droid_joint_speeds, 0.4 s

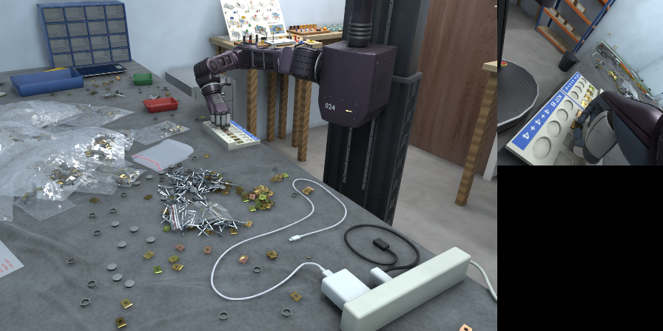R joints 108 107 -109 123 115 -69 -56, 293 -322 11, 0 0 -100, 38 93 0, 3, tips 14 27 90, 15 48 92, 5 37 58, -8 34 51, -18 34 46. Torso joints 443. Base. Camera 1184 550 512, -68 -58 -45, -65 76 1

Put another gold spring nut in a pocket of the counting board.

[0.00, 0.00, 0.00, 0.00, 0.00, 0.00, 0.00, 0.90, 0.000, -0.016, 0.002, -0.001, 0.014, 0.003, 0.000, 0.000, 0.000, 0.000, 0.000, 0.000, 0.000, 0.000, 0.000, 0.000, 0.000, 0.000, 0.000]
